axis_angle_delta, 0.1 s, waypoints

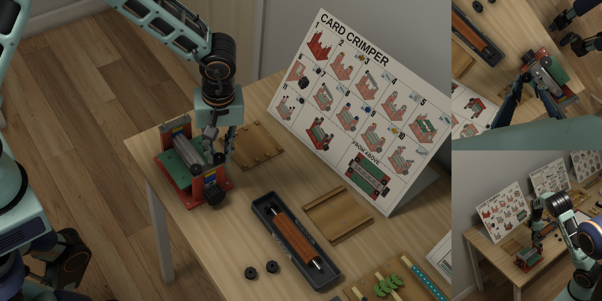R 474 -134 142, 1 1 -100, -88 47 0, 24. Base. Camera 63 -766 1104, 35 51 -78, 83 -56 1

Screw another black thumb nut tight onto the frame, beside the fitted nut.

position: 0.1 0.0 -0.1; rotation: 0.00 0.00 -1.00 29.5; gripper: 0.0
base: 0.0 0.0 0.0
